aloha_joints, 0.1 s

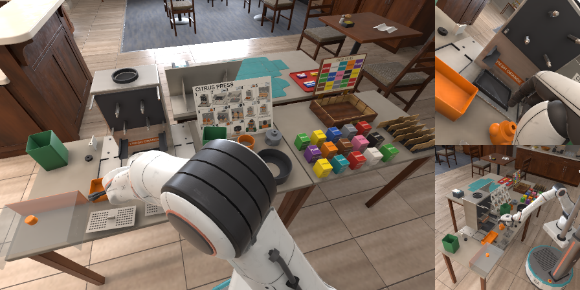R joints -75 34 103 112 -40 -65, 356 604 115, 21 -2 -98, 83 53 17, 70, tips 22 5 177, 21 131 178, 8 62 106, -14 57 94, -30 55 84. Torso joints 501. Base. Camera 14 186 827, 63 23 -74, 34 -94 0
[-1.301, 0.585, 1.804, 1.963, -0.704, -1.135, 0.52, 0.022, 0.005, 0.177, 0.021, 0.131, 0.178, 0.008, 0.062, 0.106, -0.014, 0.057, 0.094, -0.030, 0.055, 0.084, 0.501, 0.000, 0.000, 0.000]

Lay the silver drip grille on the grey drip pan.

[-1.343, 0.549, 1.869, 2.104, -0.796, -1.205, 0.41, 0.022, 0.017, 0.177, 0.021, 0.120, 0.178, 0.008, 0.062, 0.106, -0.014, 0.057, 0.094, -0.030, 0.055, 0.084, 0.501, 0.000, 0.000, 0.000]
